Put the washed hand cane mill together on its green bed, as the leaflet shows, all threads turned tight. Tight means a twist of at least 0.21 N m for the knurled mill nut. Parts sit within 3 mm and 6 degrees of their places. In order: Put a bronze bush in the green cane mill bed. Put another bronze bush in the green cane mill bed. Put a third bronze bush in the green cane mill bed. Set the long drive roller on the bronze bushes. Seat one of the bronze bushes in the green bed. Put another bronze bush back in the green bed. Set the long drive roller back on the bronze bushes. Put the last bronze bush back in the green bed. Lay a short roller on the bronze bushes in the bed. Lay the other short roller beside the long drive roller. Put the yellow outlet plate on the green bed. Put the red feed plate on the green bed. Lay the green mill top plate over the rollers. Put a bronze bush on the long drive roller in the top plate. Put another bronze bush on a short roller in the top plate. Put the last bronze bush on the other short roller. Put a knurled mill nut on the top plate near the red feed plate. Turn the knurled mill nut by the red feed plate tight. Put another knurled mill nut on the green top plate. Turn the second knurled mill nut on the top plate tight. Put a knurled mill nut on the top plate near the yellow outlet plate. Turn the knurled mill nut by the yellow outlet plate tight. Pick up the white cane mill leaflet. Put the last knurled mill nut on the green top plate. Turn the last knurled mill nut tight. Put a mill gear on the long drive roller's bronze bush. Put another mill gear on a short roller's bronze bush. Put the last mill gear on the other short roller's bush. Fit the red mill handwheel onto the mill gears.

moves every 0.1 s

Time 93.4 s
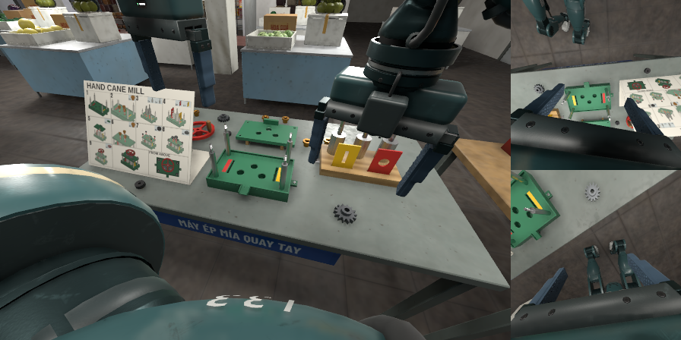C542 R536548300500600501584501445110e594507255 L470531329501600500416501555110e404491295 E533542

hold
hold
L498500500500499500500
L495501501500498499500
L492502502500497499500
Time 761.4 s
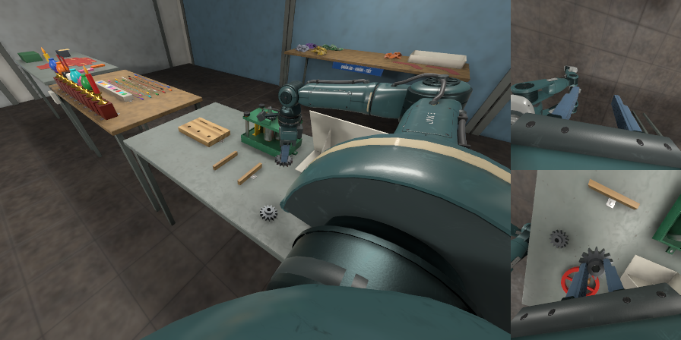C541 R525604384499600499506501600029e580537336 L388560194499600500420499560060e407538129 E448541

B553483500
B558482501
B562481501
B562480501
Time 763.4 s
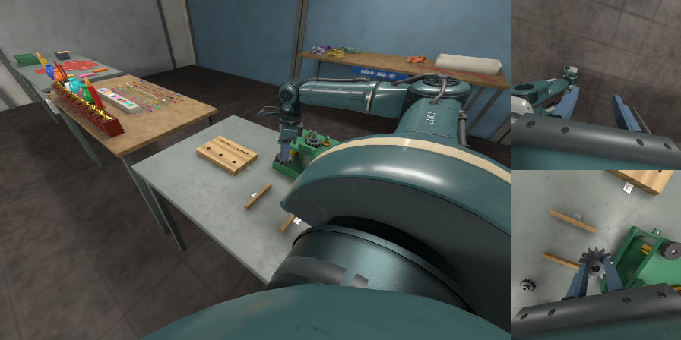C542 R525603385499600499506501600029e580537335 L388560194499600500420500560060e407538129 E448541

R508467517
R512457523
R516457531
R520463539
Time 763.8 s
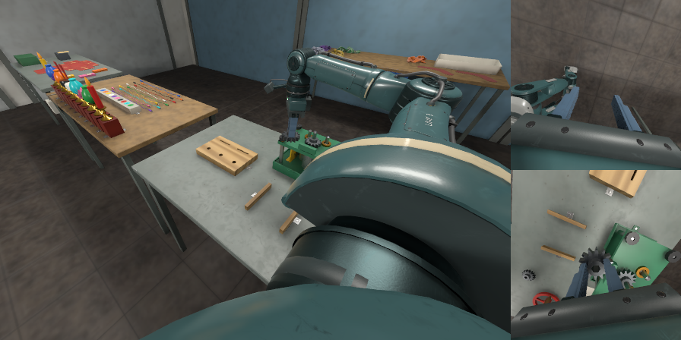C542 R530587395499600499506501600029e578538337 L388560194499600500420500560060e407538129 E448541

R523480547501500500500
R526496551
R524509546
R521515540501501499500
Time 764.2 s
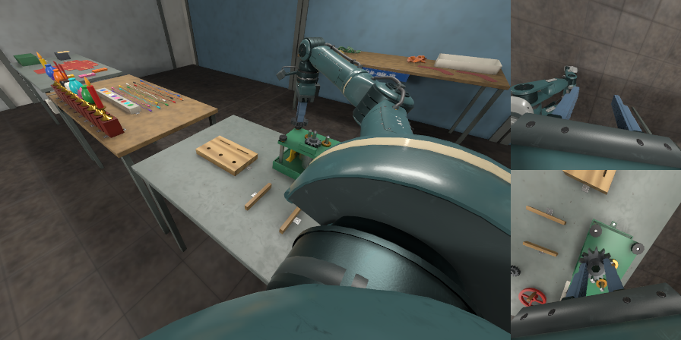C542 R542584416498600498506502600029e565543345 L388560194499600500420500560060e407538129 E448541

R515517529
R509518516
R504514507
R502507502
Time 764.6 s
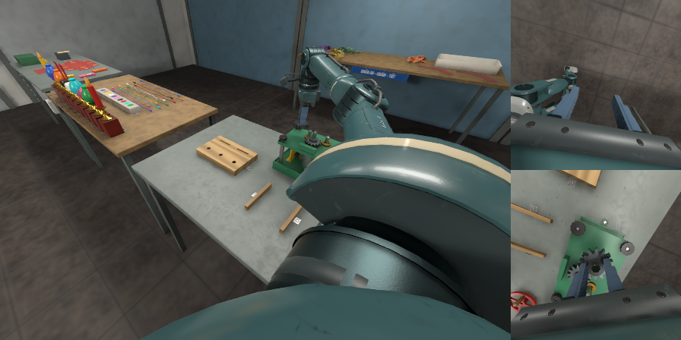C542 R545591422499600499507501600029e555545349 L388560194499600500420500560060e407538129 E448541

hold
hold
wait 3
R500498500
hold
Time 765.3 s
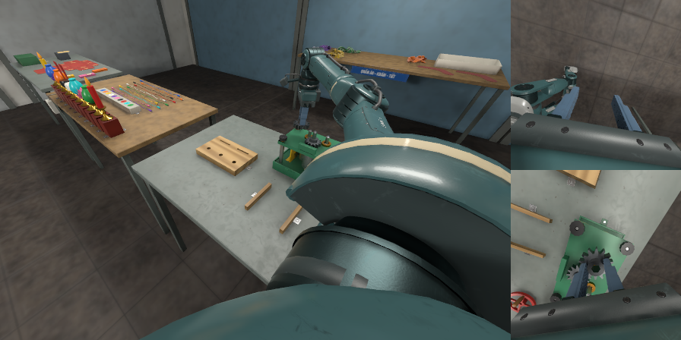C542 R545591422499600499507501600029e555545349 L388560194499600500420500560060e407538129 E448541

hold
hold
R506500499
R513500498
R520501498501501499500
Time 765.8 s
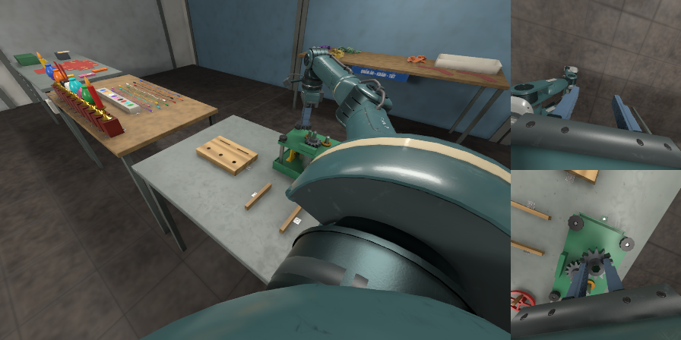C542 R548591422499600499507501600029e557545348 L388560194499600500420500560060e407538129 E448541

R522502498
R516504499
R507505500500500499500
R502503500
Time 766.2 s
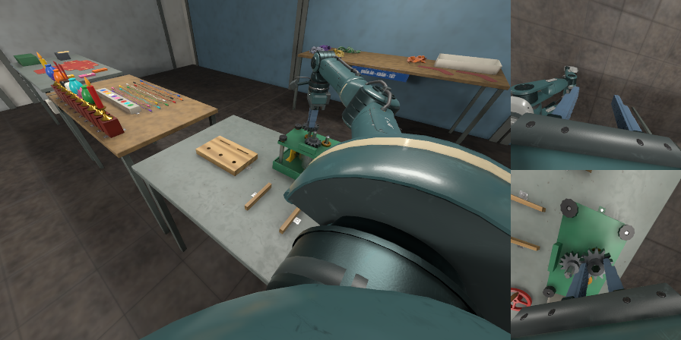C542 R554593422501600500508500600029e560545347 L388560194499600500420500560060e407538129 E448541

R501501499
hold
hold
hold
R500501500
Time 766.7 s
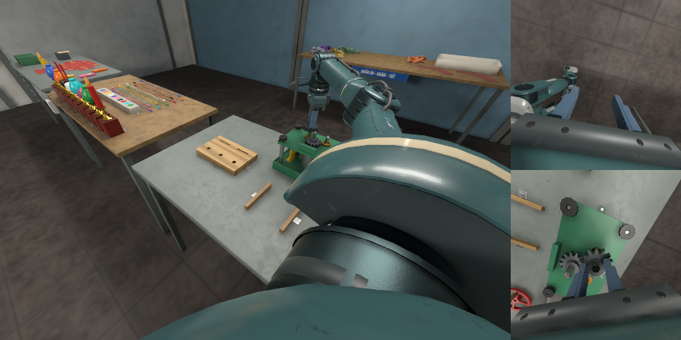C542 R555593422501600500508500600029e560545347 L388560194499600500420500560060e407538129 E448541

R500503500
R500505500
R500505500
R500505500
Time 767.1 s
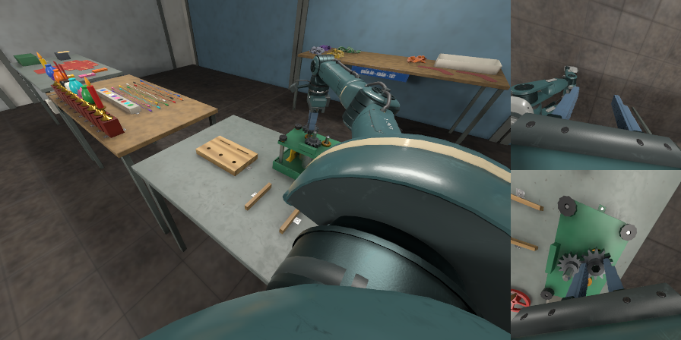C542 R555596422501600500508500600029e560546347 L388560194499600500420500560060e407538129 E448541

R500505500
R500505500
R500505500
R500505500
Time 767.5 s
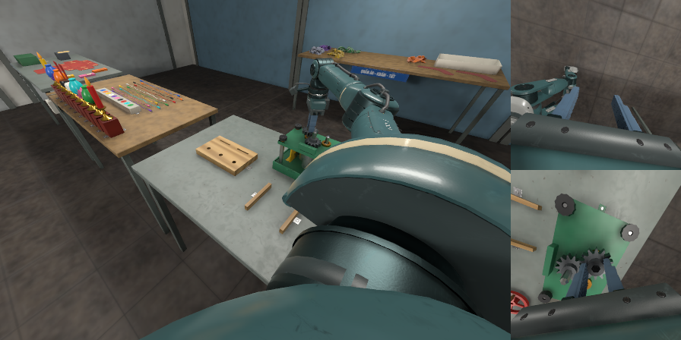C542 R555598422501600500508500600029e560547347 L388560194499600500420500560060e407538129 E448541

R500505500
R500505500
R500504500
R500504500
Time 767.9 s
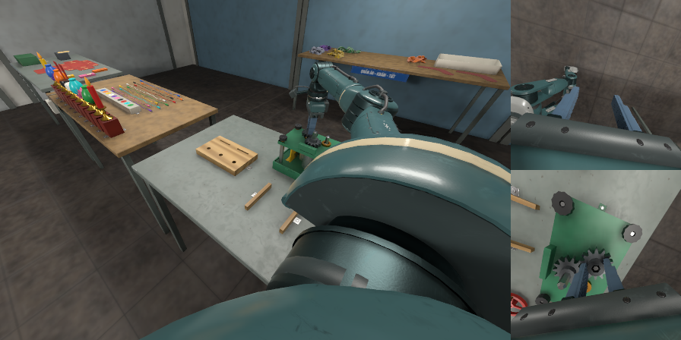C542 R555601422501600500508500600029e560547347 L388560194499600500420500560060e407538129 E448541

R499504500500500500510
R499503500
hold
R500505502
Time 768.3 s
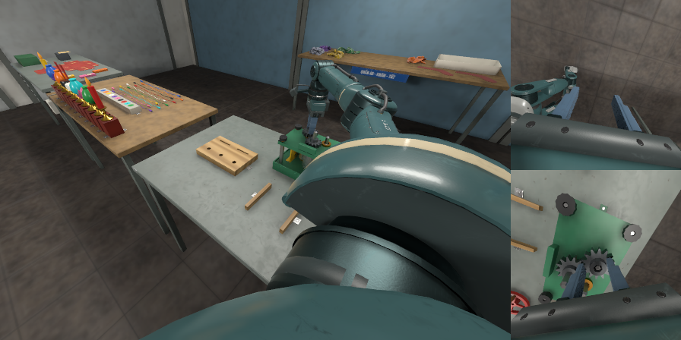C541 R555600422500600499508501600039e560547348 L388560194499600500420499560060e407538130 E448541

hold
hold
hold
hold
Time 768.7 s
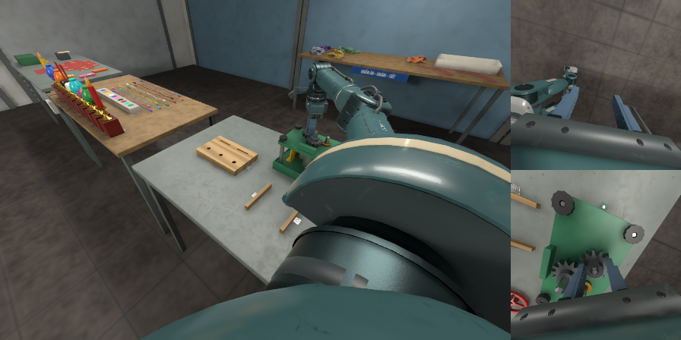C542 R555602421503600497507503600037e557548347 L388560194499600500420500560060e407538128 E448541

hold
R500502500
hold
hold
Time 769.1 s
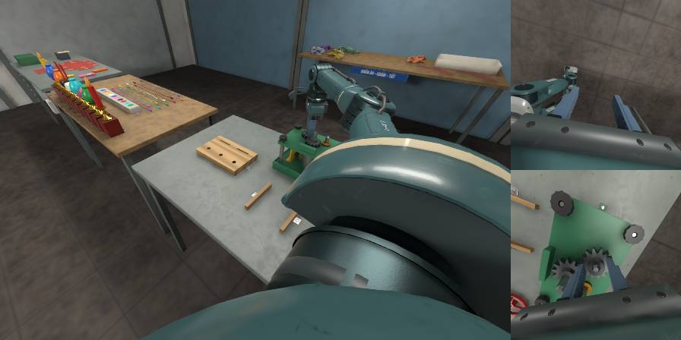C542 R555602422501600499507501600039e560548347 L388560194499600500420500560060e407538129 E448541

hold
hold
hold
hold
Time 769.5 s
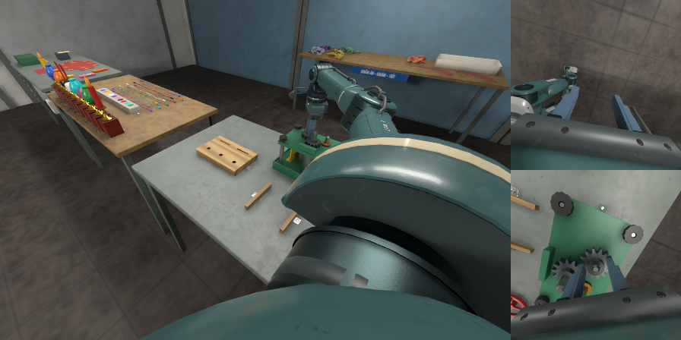C542 R555601422501600500508500600039e560548347 L388560194499600500420500560060e407538129 E448541

R500499500500498500500
R500498500500494500500
R500498500500490500500
R500498500500488500500
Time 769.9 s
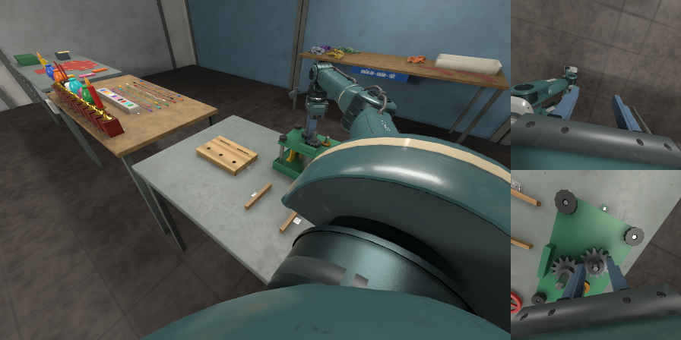C542 R555601422501600500502500600039e560548347 L388560194499600500420500560060e407538129 E448541

R500499500500489500500
hold
hold
R500500500500500500487
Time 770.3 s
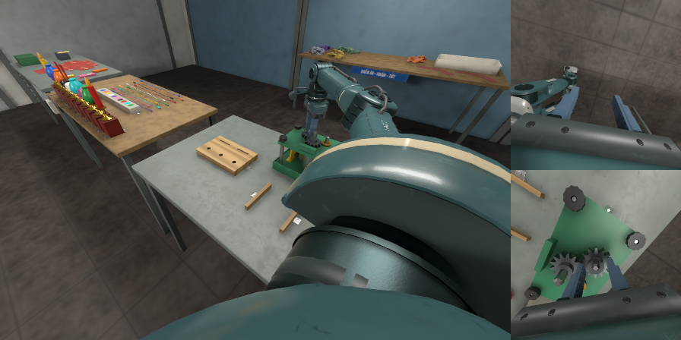C542 R555601422501600500489500599039e560547347 L388560194499600500420500560060e407538129 E448541

hold
hold
hold
hold
R500500501500506500500
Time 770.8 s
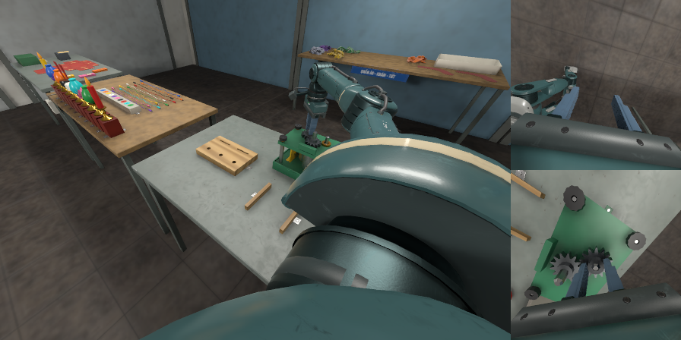C542 R555601422501600500489500599029e560547347 L388560194499600500420500560060e407538129 E448541

R500500501500514500500
R500500500500518500500
R500500500501517500500
R500500500500512501500
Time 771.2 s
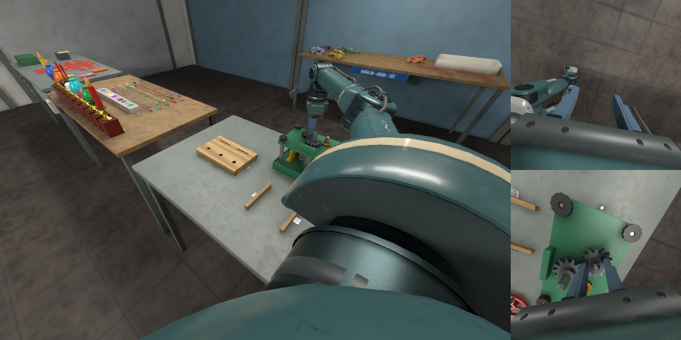C542 R555601422501600500509500600029e560548347 L388560194499600500420500560060e407538129 E448541

hold
R500500500500496500500
R500500500500490500500
R500500500500491500500
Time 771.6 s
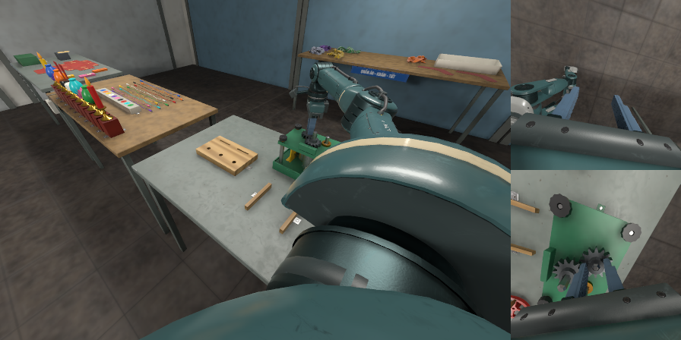C542 R555601422500600500512500599029e560548347 L388560194499600500420500560060e407538129 E448541

hold
hold
hold
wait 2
R499501501
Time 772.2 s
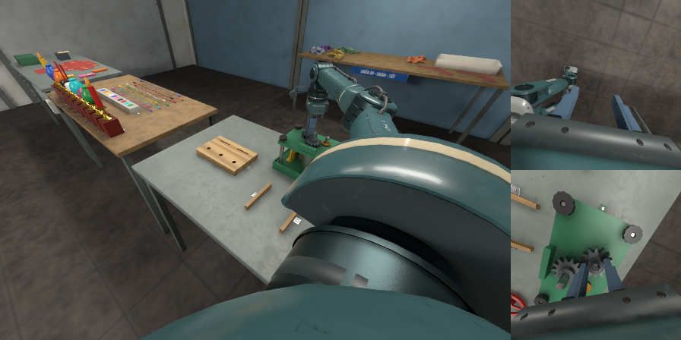C542 R555601422500600500506500600029e560548347 L388560194499600500420500560060e407538129 E448541

hold
hold
R500501500500500500510
R500501500500500500509
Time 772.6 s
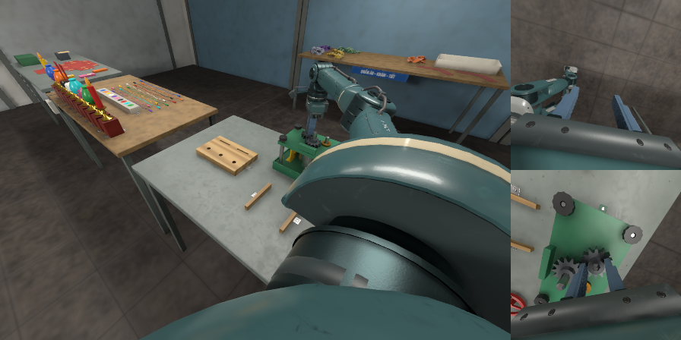C541 R555601422500600500506500600031e560548347 L388560194499600500420500560060e407538129 E448541

hold
hold
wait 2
R500490501
R500479501500500500505
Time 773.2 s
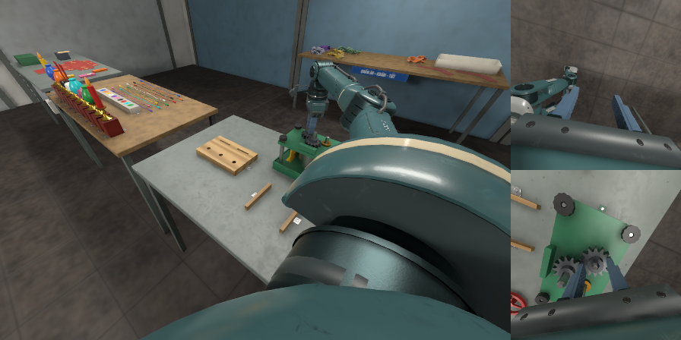C542 R555598422500600500506500600038e559547347 L388560194499600500420500560060e407538129 E448541

R500466500
R500460500500500499508
R500465500
R500476500500500500500
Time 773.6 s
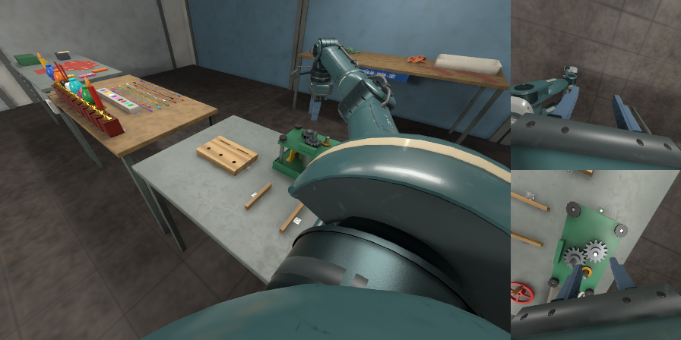C541 R555583422501600500506500600050e558543348 L388560194499600500420500560060e407538129 E448541

R500488500
hold
R500500500
hold
B499500500
B491503499
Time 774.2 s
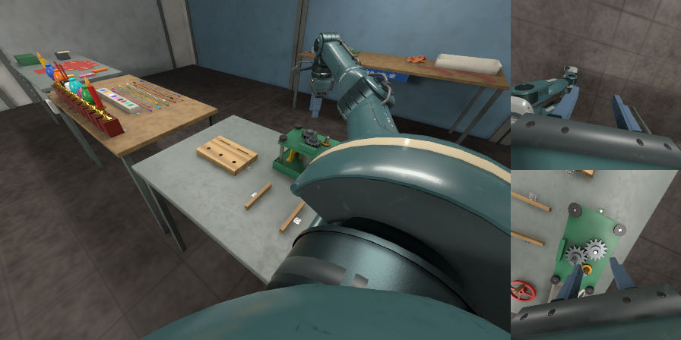C542 R555581422501600500506500600050e557541349 L388560194499600500420500560060e407538129 E448541

B476507499
B462511498
B457513497
B463511497
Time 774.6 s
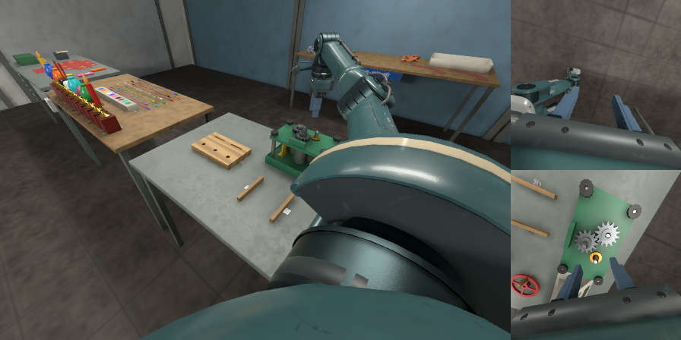C541 R555581422500600500506500600050e556541349 L388560194499600500420499560060e406538130 E448541

B475507499
hold
hold
hold
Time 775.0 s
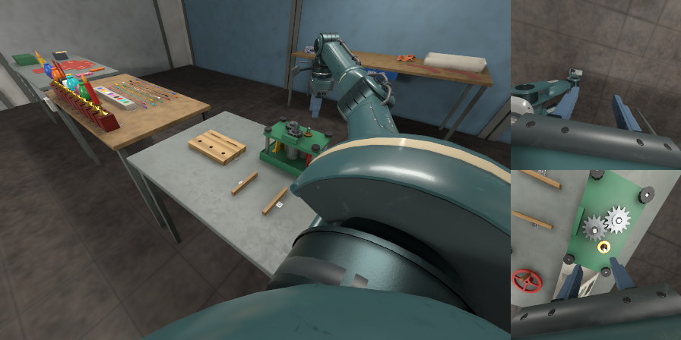C541 R555581422500600500506500600050e557541349 L388560194499600500420499560060e407538129 E448541

hold
hold
hold
hold
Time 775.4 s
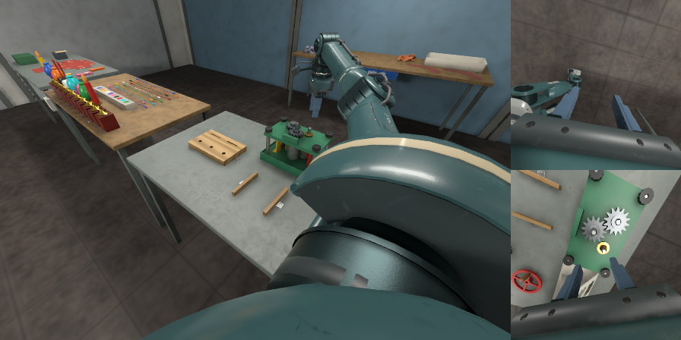C541 R555581422500600500506500600050e557541349 L388560194499600500420500560060e407538129 E448541

hold
hold
R499504491500502499500
R497509480499504499500
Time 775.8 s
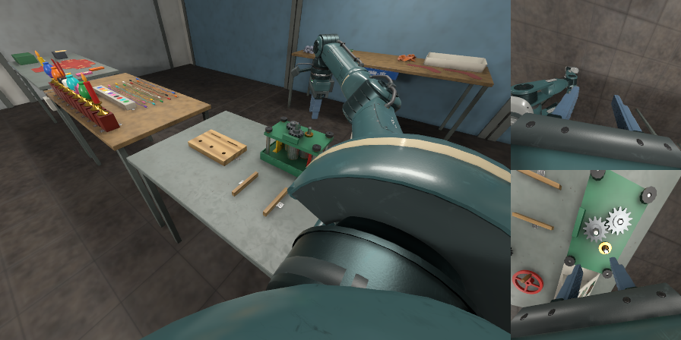C542 R554583420502600500508500600050e560542347 L388560194499600500420500560060e407538129 E448541

R495513468499506498500
R493516460499508497500
R491519451498510497500
R490522444497511497500
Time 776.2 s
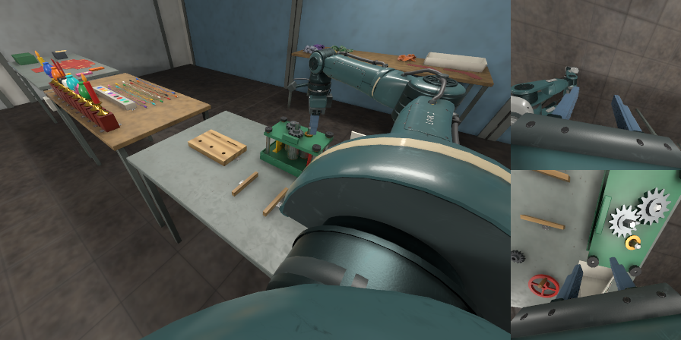C542 R551590402507600499520500598050e579537337 L388560194499600500420500560060e407538129 E448541

R490524441496511497500
R489525441496512497500e520481478
R489524441497512496500
R489524440498512496500
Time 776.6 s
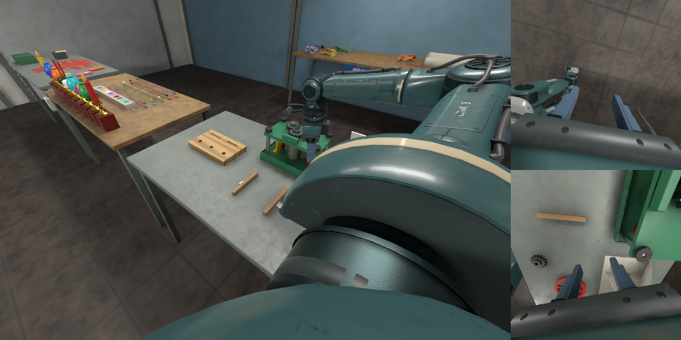C542 R546600377512599493536502593050e588528327 L388560194499600500420500560060e407538129 E448541

R490523441497512496500
R490523441497512496500
R490524441497512496500
R489523442498512496500
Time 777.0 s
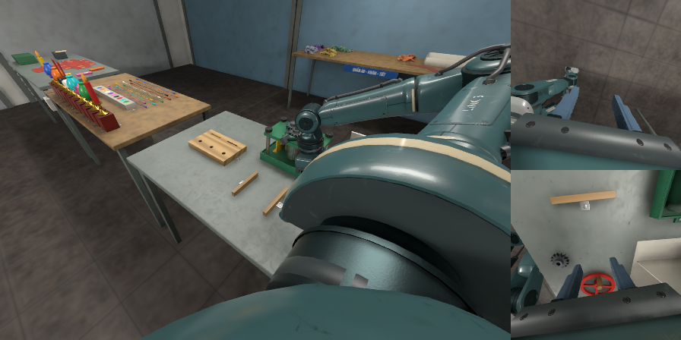C542 R542611352516598488552502585050e590523323 L388560194499600500420500560060e407538129 E448541

R489522443498511496500
R489523443497511496500e498506506
R490523443497512496500
R490521446498511496500
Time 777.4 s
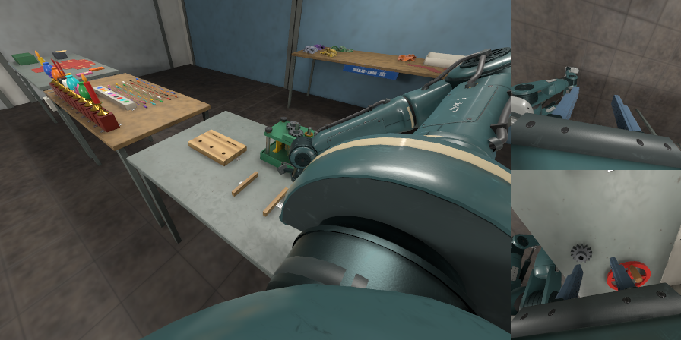C542 R537621327520596482566501575050e588525326 L388560194499600500420500560060e407538129 E448541

R491517455498509497500
R494512469499507498500
R497506483499504499500
R499502494
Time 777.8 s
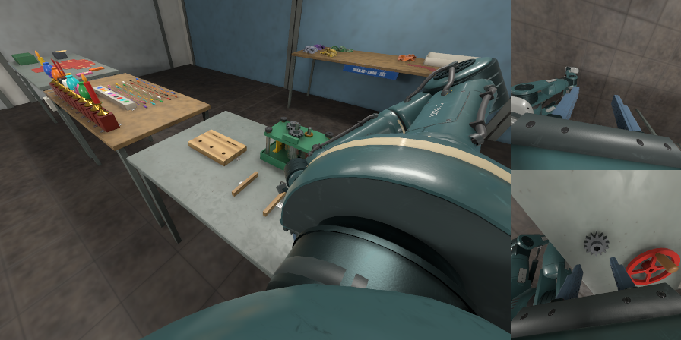C542 R535625315521596479572500570050e585530330 L388560194499600500420500560060e407538129 E448541

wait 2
R500500500
hold
R500500500500503500500
R500500501500507500500
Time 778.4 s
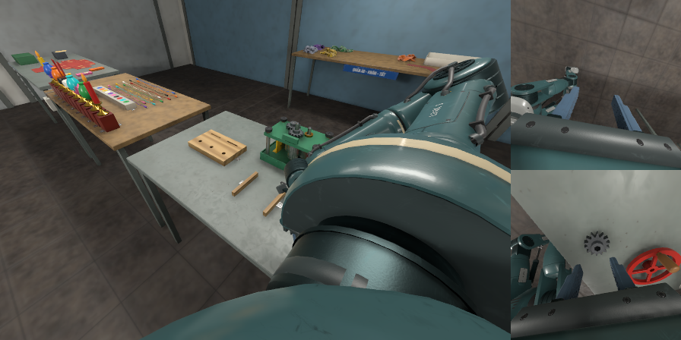C542 R535625315520596478573500569050e585530330 L388560194499600500420500560060e407538129 E448541

R501501502500513500500
R502501502500520500500
R502501502501526499500
R502500502501528499500
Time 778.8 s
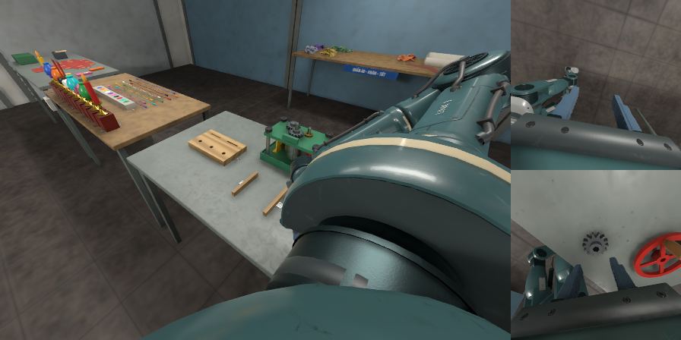C542 R536625316515596475586500550050e587526328 L388560194499600500420500560060e407538129 E448541

R502501502500529500500
R502501503500529500500e508492488
R502501503500527500500
R501501503500526500500
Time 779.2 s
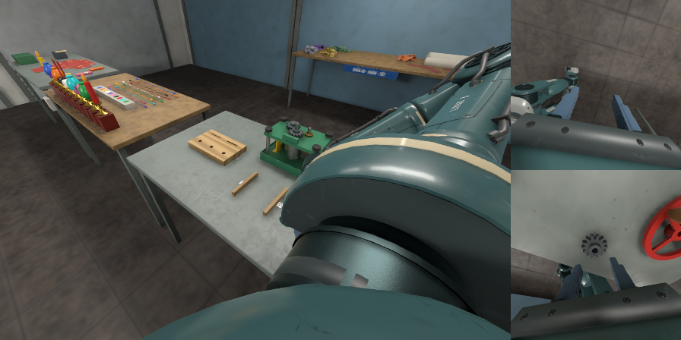C542 R536626317502596471600500505050e590522323 L388560194499600500420500560060e407538129 E448541

R501500503500521500500
R501500502500514500500
R500500501501507500500
R500500500500503500500
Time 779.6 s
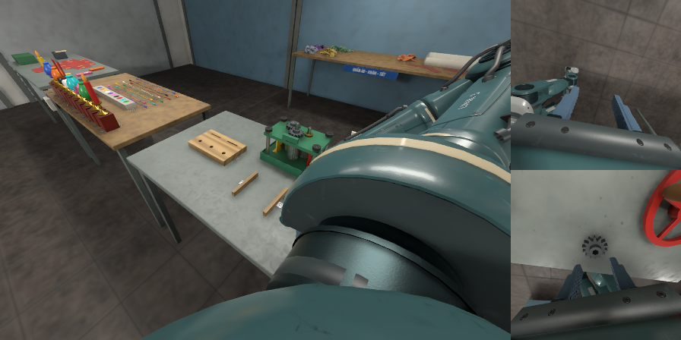C542 R537626318495596472598500482050e591520321 L388560194499600500420500560060e407538129 E448541

hold
hold
R500510498
R500519496
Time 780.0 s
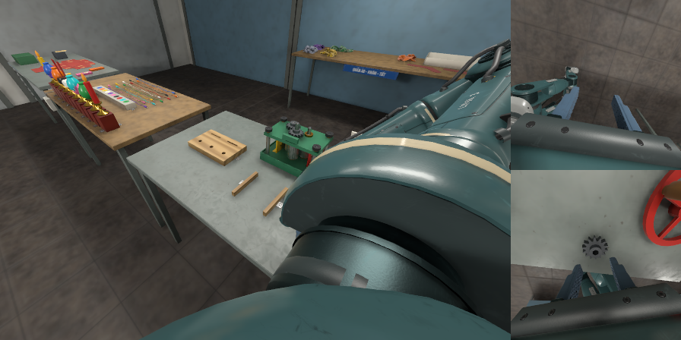C541 R537627318495596471598500481050e590521322 L388560194499600500420500560060e407538129 E448541

R500525495
R500525494500500499500
R500521495
R500516497
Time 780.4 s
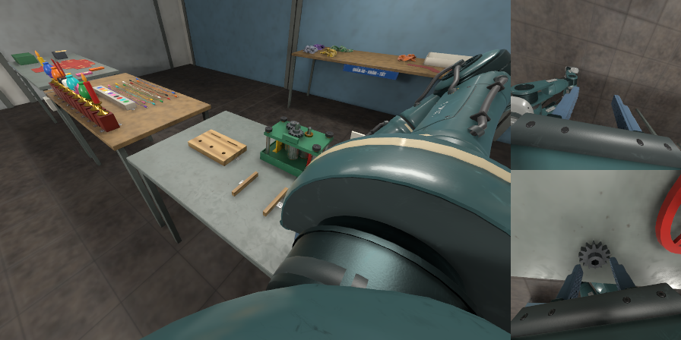C542 R537638316496596471598499481050e587527328 L388560194499600500420500560060e407538129 E448541

R500509499
hold
hold
R499500500501500500460
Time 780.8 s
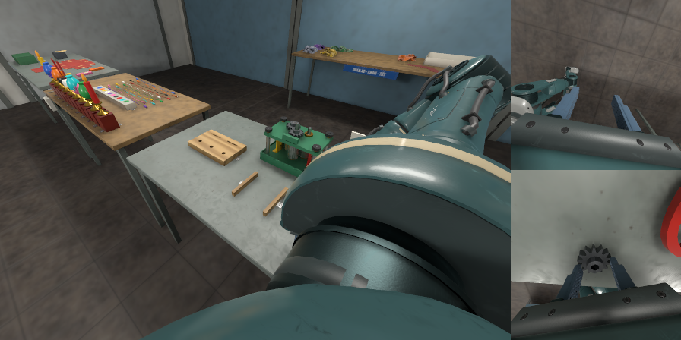C542 R537640315496596471598499481050e586529329 L388560194499600500420500560060e407538129 E448541

R499500500500500500460
R500500499500500500460
R500500500500500500460
hold
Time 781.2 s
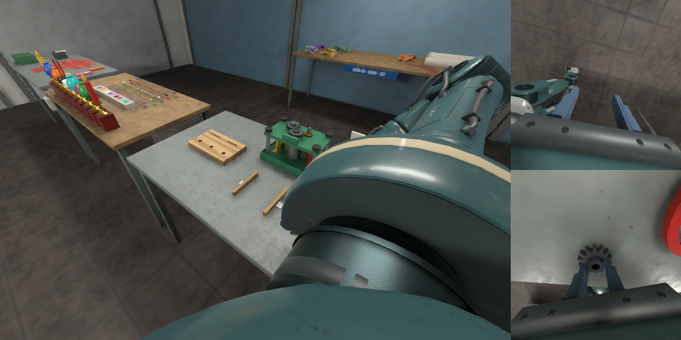C542 R537640315495596472598499481029e586529329 L388560194499600500420500560060e407538129 E448541

hold
hold
hold
R501490503500502500500
R501478507500506500500
